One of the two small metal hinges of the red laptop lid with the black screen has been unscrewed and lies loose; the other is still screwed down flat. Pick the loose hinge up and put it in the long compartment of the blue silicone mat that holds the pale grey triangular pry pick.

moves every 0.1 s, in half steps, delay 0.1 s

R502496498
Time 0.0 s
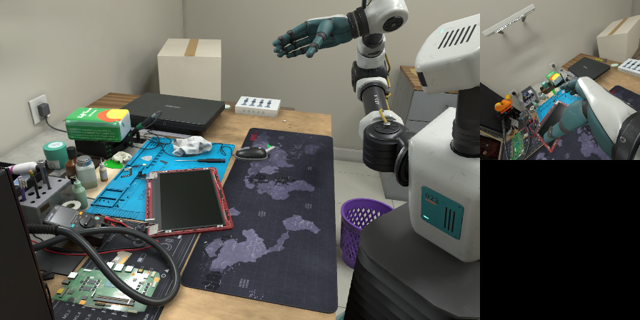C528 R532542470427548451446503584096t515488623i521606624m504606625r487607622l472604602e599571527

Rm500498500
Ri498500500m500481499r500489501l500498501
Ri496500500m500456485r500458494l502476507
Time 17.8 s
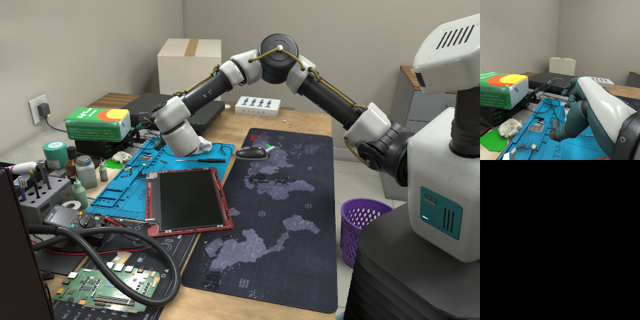C528 R444614500447568550522453586035t515512611i516581612m506544574r491540566l479539559e525551482

hold
R504494500
hold
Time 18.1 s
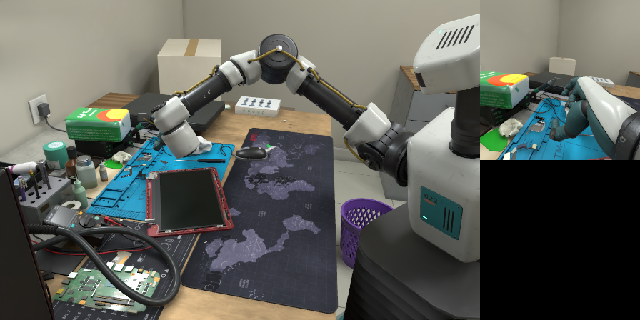C528 R444614500447568550522453586035t515512611i516581612m506544574r491540566l479539559e525551482

hold
hold
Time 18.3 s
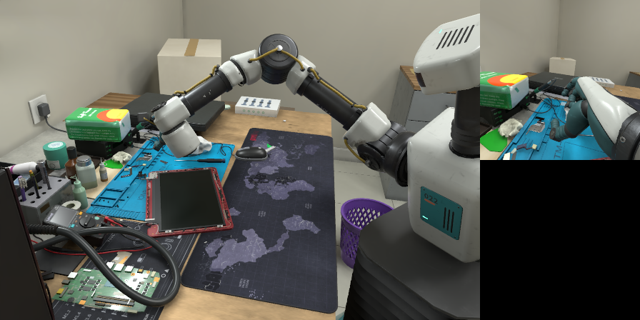C528 R444614501447568550521453586035t515512611i516581612m506544574r491540566l479539559e525551482

hold
hold
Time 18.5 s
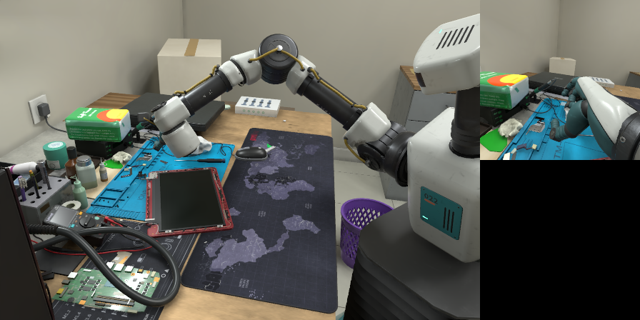C528 R444614501447568550521453586035t515512611i516581612m506544574r491540566l479539559e525551482

hold
hold
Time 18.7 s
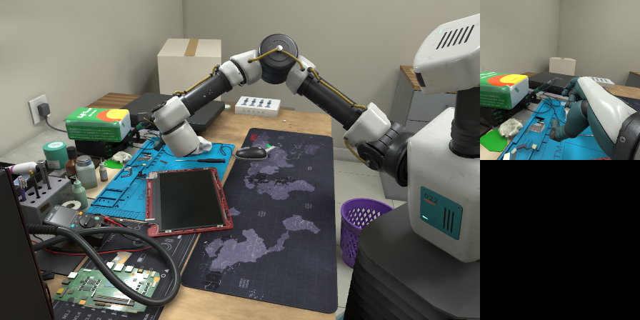C528 R444614501447568550521453586035t515512611i516581612m506544574r491540566l479539559e525551482

hold
hold
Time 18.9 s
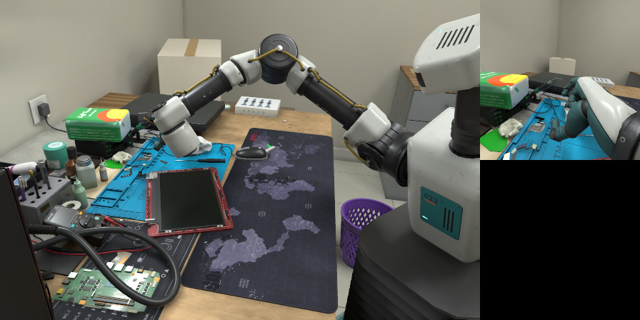C528 R444614501447568550521453586035t515512611i516581612m506544574r491540566l479539559e525551482

done
